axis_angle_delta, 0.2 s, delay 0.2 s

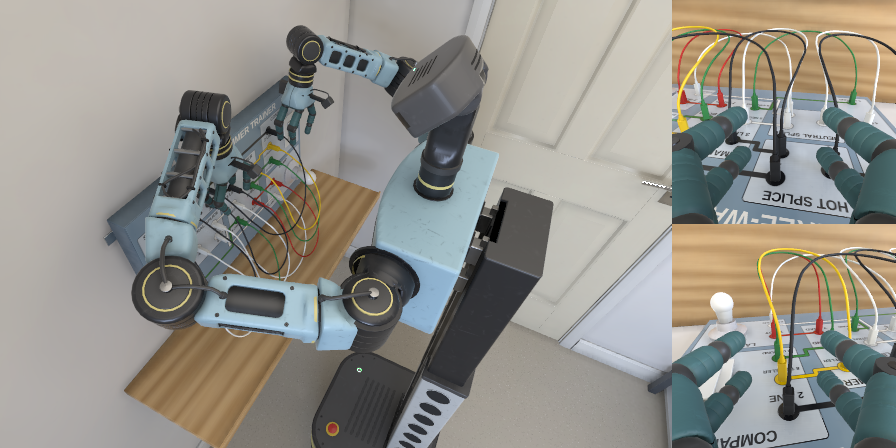R 456 -215 402, 7 14 -99, 2 99 14, 57, tips 19 -37 131, 19 36 131, -19 36 131, -19 -36 131. L 453 66 418, 7 -14 -99, -1 99 -14, 57, tips 18 37 131, 19 -36 131, -19 -36 132, -19 36 131. Base. Camera 2 545 1016, 26 -62 -74, -90 -43 5

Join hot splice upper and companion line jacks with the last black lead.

right position: -7.8 -1.7 0.7; rotation: -0.04 0.93 0.37 0.3; gripper: 6.0; thumb: 0.0 -0.1 0.0; index: 0.0 0.2 0.0; middle: 0.0 0.2 0.0; ring: 0.0 -0.2 0.0
left position: -7.5 4.1 -0.2; rotation: 0.14 0.99 -0.04 0.3; gripper: 6.0; thumb: 0.0 0.1 0.0; index: 0.0 -0.2 0.0; middle: 0.0 -0.2 0.0; ring: 0.0 0.3 0.0
base: 0.0 0.0 0.0
